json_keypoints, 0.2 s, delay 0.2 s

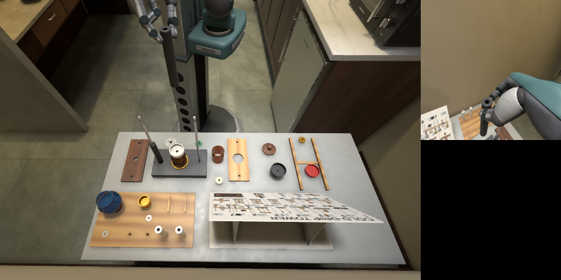R 131 -502 556, 46 -33 -82, -52 -85 5, 7, tips 17 31 124, 16 61 125, 6 45 63. Base. Camera 363 -830 787, -20 49 -85, 93 38 -1
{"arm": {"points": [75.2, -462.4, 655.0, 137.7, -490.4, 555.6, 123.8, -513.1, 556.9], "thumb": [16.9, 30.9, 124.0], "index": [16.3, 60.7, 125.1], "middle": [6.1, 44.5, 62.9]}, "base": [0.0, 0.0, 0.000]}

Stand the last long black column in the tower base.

{"arm": {"points": [85.0, -463.4, 610.1, 146.0, -492.8, 510.6, 136.0, -510.1, 511.5], "thumb": [19.4, 57.3, 113.8], "index": [20.5, 34.7, 113.8], "middle": [6.1, 44.0, 63.6]}}
